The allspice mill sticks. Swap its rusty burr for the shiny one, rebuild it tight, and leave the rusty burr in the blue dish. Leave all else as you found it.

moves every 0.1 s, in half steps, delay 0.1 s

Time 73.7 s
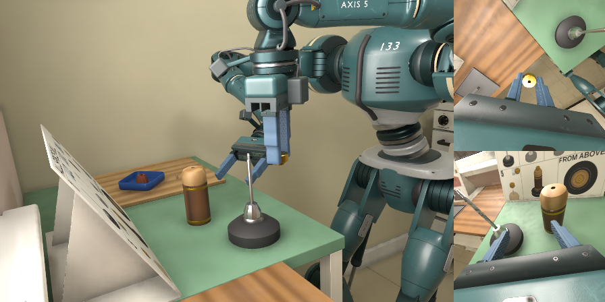C515 R491574468441537428424502564085e500515568 L516542393500600500551500586026e590491408

R449506546485484516500
R463502533488488512500
R482502518
hold
hold
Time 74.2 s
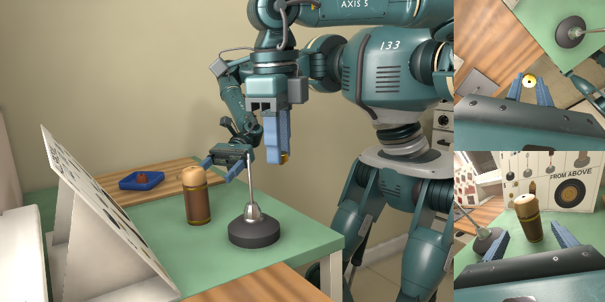C515 R483575476445526421418500557085e502521583 L516543393500600500551500586026e590491408

hold
R490506485
R479512470
R471516458
R467518454
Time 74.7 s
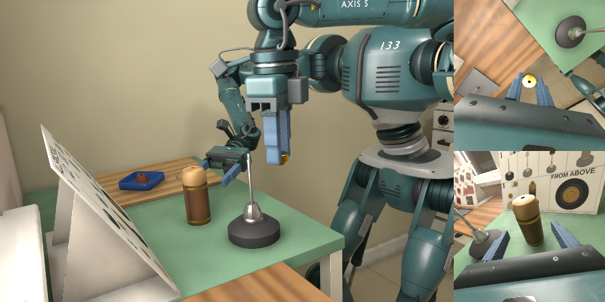C515 R479577470445526421418500557085e501523577 L516543393500600500551500586026e590491408

R469518453
R470514456e495508456
R475512465e496504460
R480510472
R489506481
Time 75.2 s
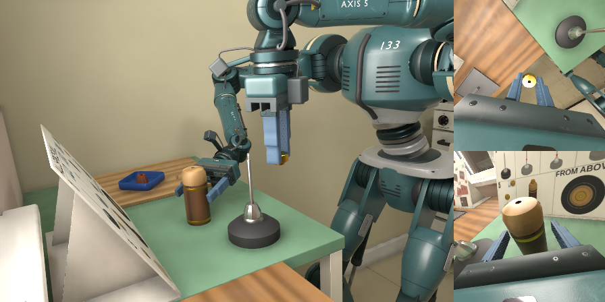C515 R471581459445526421418500557085e500525566 L516543393500600500551500586026e590491408

R492504488
hold
hold
R500498500500500500460
R500498500500500500460
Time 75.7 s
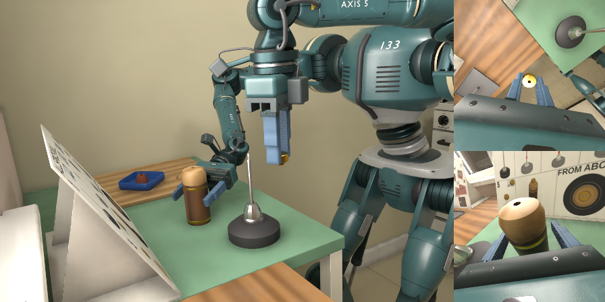C515 R470581458445526421418500557085e500526564 L516543393500600500551500586026e590491408

R500500500500500500460
R500500500500500500464
hold
hold
hold
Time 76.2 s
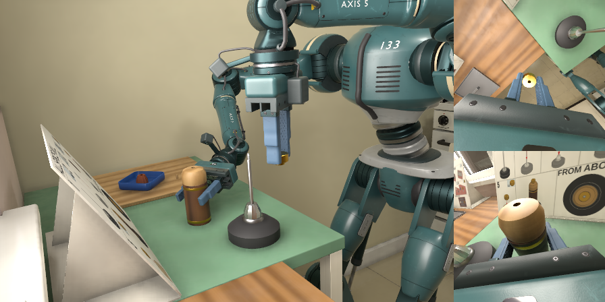C515 R470581458445526421418500557057e500526564 L516543393500600500551500586026e590491408

hold
R501484502
R501466502
R500442500
R500424500
R500408500
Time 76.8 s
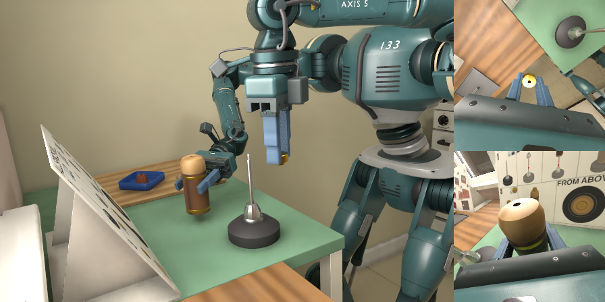C515 R470570458445526421418500557056e500518567 L516543393500600500551500586026e590491408

R500396500e505426515
R501390497e510418511
R506392495501498502500e514418507
R519404484e516426497
R535414472500494500500e517434485
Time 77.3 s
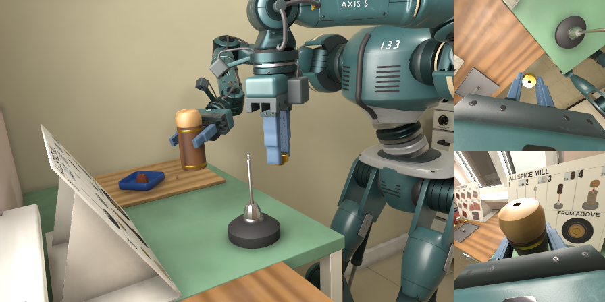C515 R472541456445526420418500557056e502497569 L516543393500600500551500586026e590491408

R553436457500488500500
R569448445500482500500
R581464437500478500500
R584474434500478500500
R579480438498480501500
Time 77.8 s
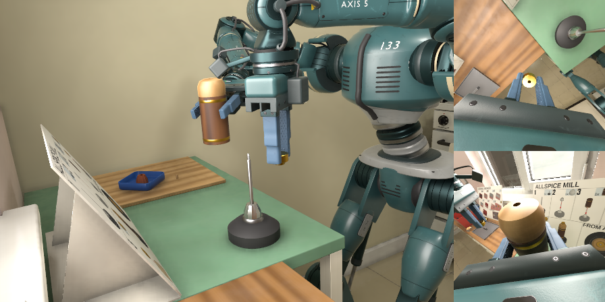C515 R493528440461526412409500541056e506487559 L516543393500600500551500586026e590491408

R568484448498484501500
R549500463500488500500
R533518476500492500500
R516546488
R506568495
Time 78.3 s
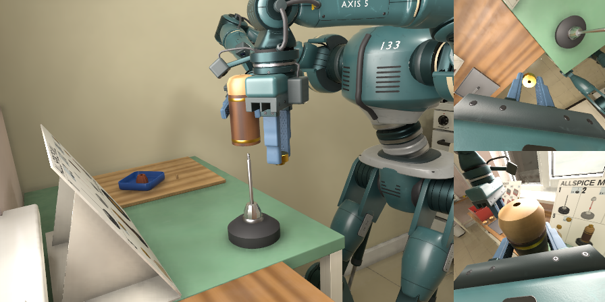C515 R503534432468526409406500534056e506490550 L516543393500600500551500586026e590491408

R502582499
R500588500
R498580501
R500564500e493548490
R501544502e497532493
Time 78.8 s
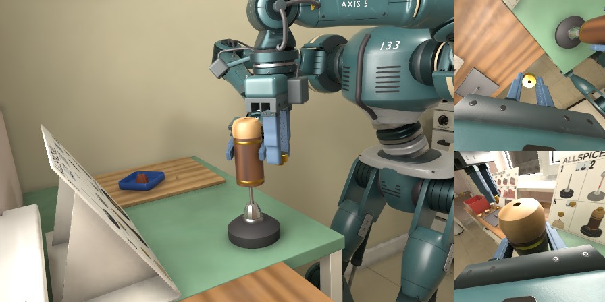C515 R503553432467526409406500534056e501507547 L516543393500600500551500586026e590491408

R501528502e498520496
R500520500
R502516499
hold
R500502500
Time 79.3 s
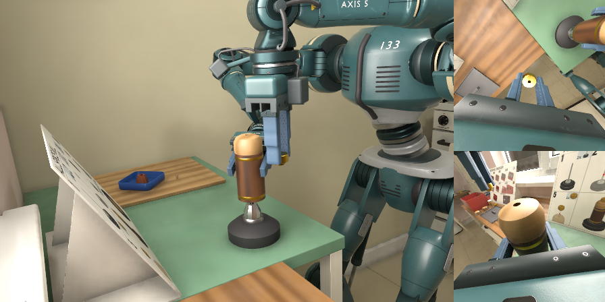C515 R503559432467526409406500534056e501511546 L516543393500600500551500586026e590491408

hold
hold
R500504500
R500508500
R500510500
R500512500
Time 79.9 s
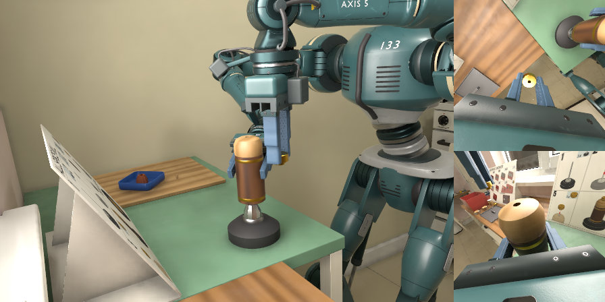C515 R503560432467526409406500534056e501512546 L516543393500600500551500586026e590491408

R500512500
R501510502
hold
R500502500
hold
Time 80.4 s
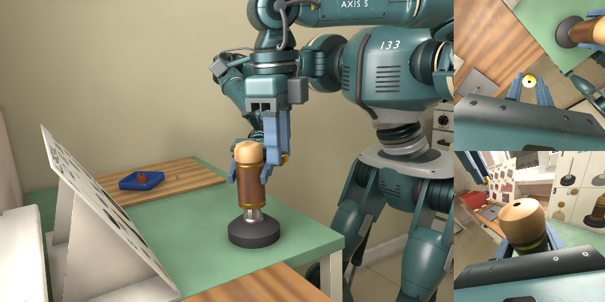C515 R503563432467526409406500534056e501514546 L516543393500600500551500586026e590491408

hold
R500514500 L496500520
R500528500 L492498539
R501530502 L486498564
R499522503 L483496581
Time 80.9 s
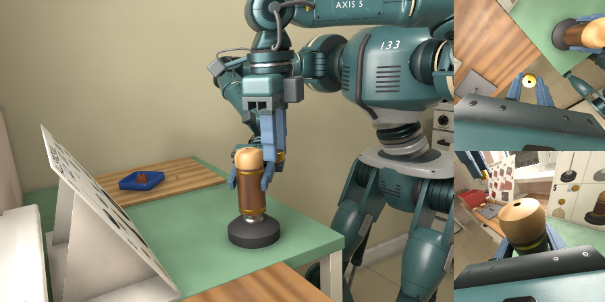C515 R503568432468526409406500533056e501518545 L513543403500600500551500586026e589490409

R500516500 L482496593e484482523
R500514500 L480498598e481482529
R500512500 L480498598e473488533
R498512501 L480498598e474490534
L483498586
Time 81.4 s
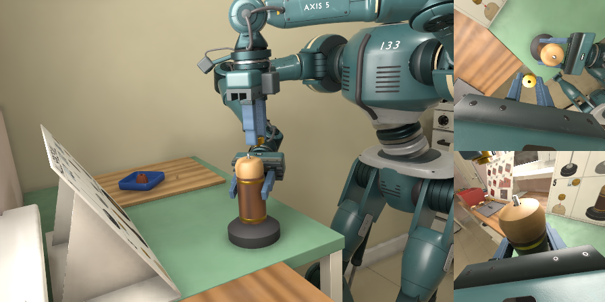C515 R503571432468526409406500534056e501521545 L509542427500600500551500586026e584486417

L486502569
L491510546
L493520528
L497526512
L499528503
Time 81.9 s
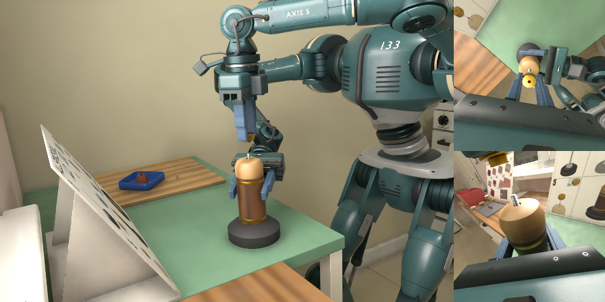C515 R503571432468526409406500534056e501521545 L506546439500600500551500586026e580487421

L499522498
L499516498
hold
L500502500
hold
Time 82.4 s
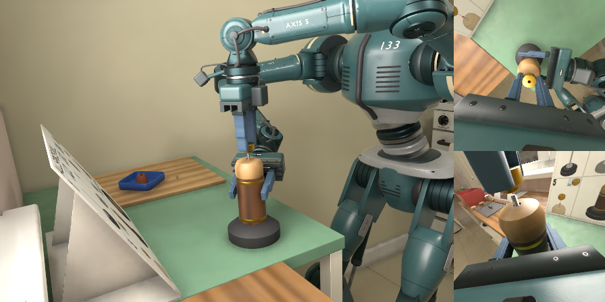C515 R503571432468526409406500534056e501521545 L506549439499600500551500586026e580489420

hold
L500502500
L499506498
L499510498
L500510500
L500510500
L500510500
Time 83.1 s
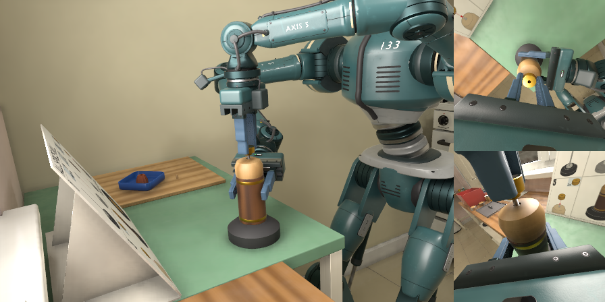C515 R503571432468526409406500534056e501522545 L506552439499600500551500586026e579490420

L500508500
hold
hold
L499504498500548500500e498502501
L499504498500594500500
L499504498500612500500
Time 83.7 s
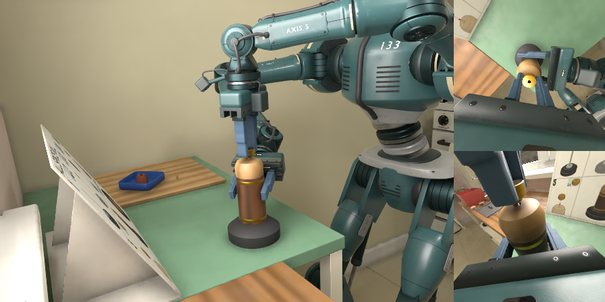C515 R503571432467526409406500534056e501522545 L506552439499600500570500572026e579491419

L499504498500612500500e497514495
L499504498500614500500
L499504498501616502500
L499504498501614502500e499512494
L497504499501614502500
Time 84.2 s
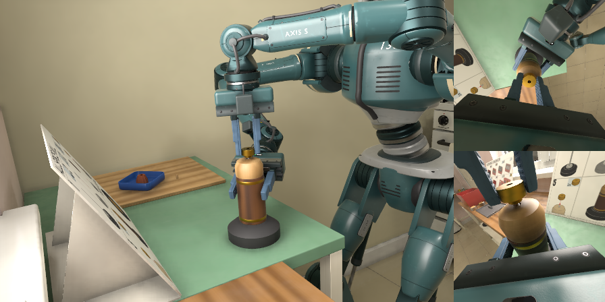C515 R503571432467526409406500534056e501522545 L506552439500600501597500475026e579495418

L497504499501614502500
L497504499501614502500e498512496
L497504499501614502500
L497504499501616502500
L497504499501614502500e499506498
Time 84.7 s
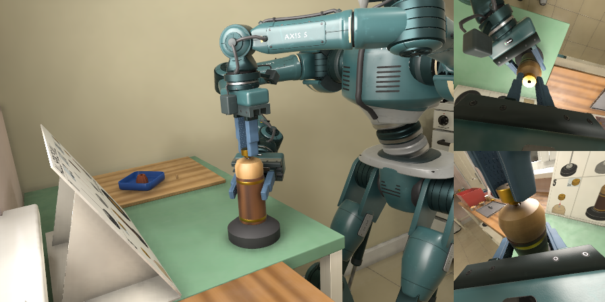C515 R503571432467526409406500534056e501522545 L507552439501600500516500401026e578498417

L497504499501614502500
L497504499501612502500
L497504499503614501500e498510496
L497504499500616500500
L497504499500616500500
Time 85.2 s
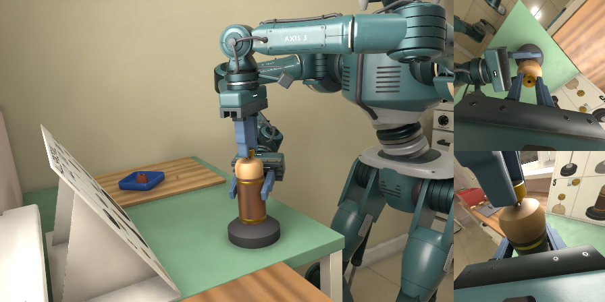C515 R503571432467526409406500534056e501522545 L506552439500600500429500430026e578500416

L497504499500614500500e499510498
L498504501500614500500
L498504501500616500500e499508498
L498504501502614499500
L498504501502614499500e500504500
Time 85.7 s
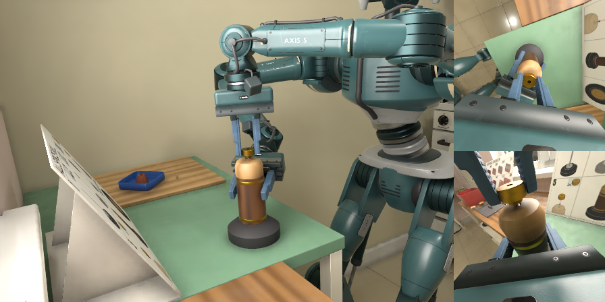C515 R503571432467526409406500534056e501522545 L506552439500600499404500528026e578502416

L498504501501614502500
L498504501501616502500
L498504501500616500500e499510498
L500504500500614500500
L500504500502606499500e502502499
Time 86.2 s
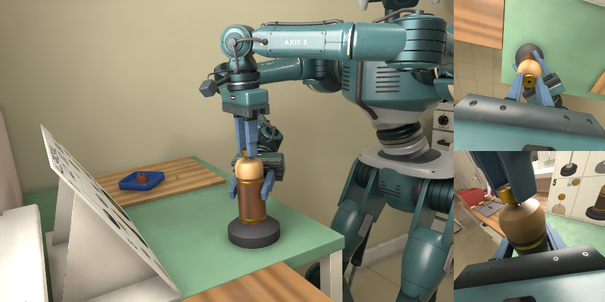C515 R503571432467526409406500534056e501522545 L506552439499600499487501599026e578504415

L500504500502568499500
hold
L499504498500506500500
hold
hold
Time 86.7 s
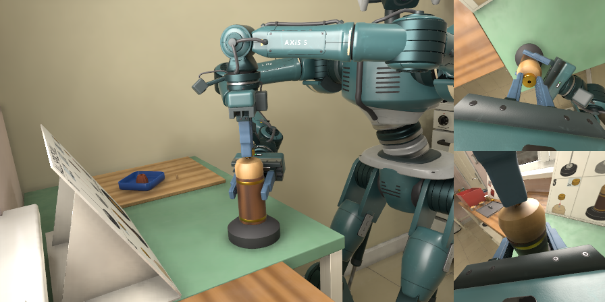C515 R503571432467526409406500534056e501522545 L506552439499600500518500598026e578504416

L499504498500500500512
hold
hold
L500500500
L500500500500492500500
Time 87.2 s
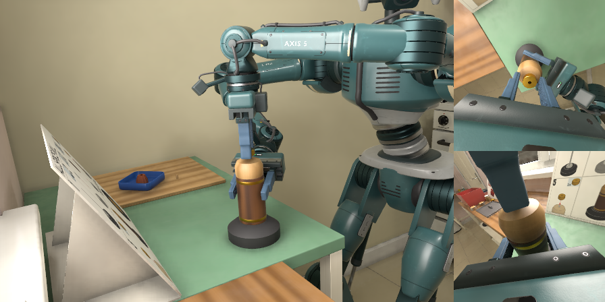C515 R503571432468526409406500534056e501522545 L506553439499600500518501598038e578504415

L500500500500450500500
L500500500500406500500
L500500500500386500500e500496500
L500500500500382500500
L500500500500382500500e499490503
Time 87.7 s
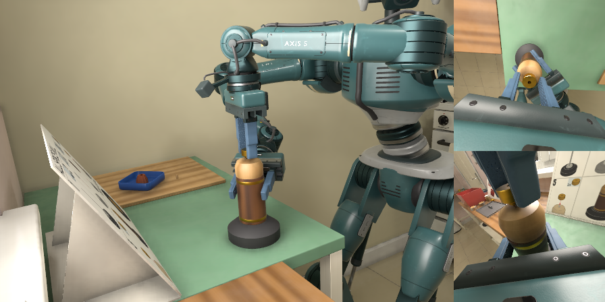C515 R503571432468526409406500534056e501522545 L506553439499600499451500587038e578503415

L500500500500380500500
L498498501500382500500
L498500501502380499500e500488504
L500502500502382499500
L500500500499380498500
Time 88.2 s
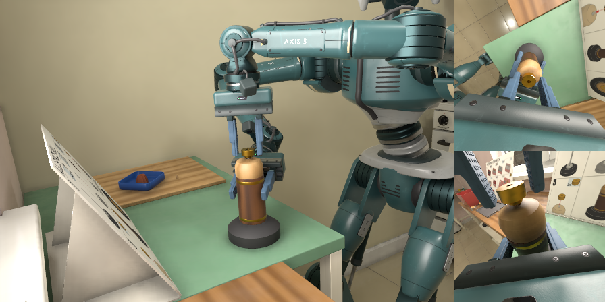C515 R503571432468526409406500534056e501522545 L506553439500600500400500494038e578501416

L500500500499382498500
L500500500500382500500e501488502
L500500500500382500500
L500500500500382500500
L500500500500382500500e501490502
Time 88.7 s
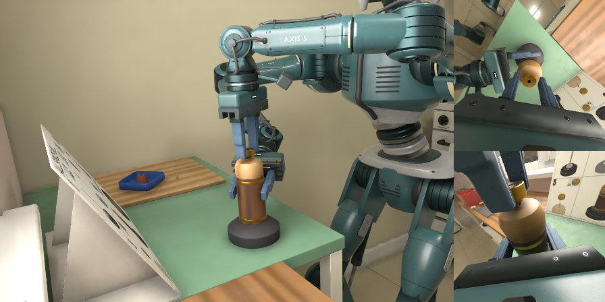C515 R503571432467526409406500534056e501522545 L506553439500600500460500408038e578499417

L499500498500380500500
L500500500500382500500
L500500500500380500500e501490502
L500500500502380499500
L498498501502382499500e501484506
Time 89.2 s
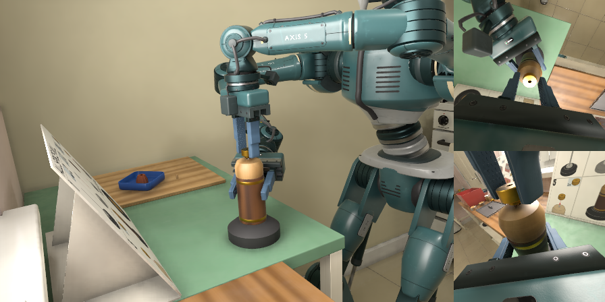C515 R503571432467526409406500534056e501522545 L506552439500600500573500432038e579497417

L499500498499382498500
L500500500500382500500
L500500500500382500500e503484505
L499500498500390500500
L498500501500430500500
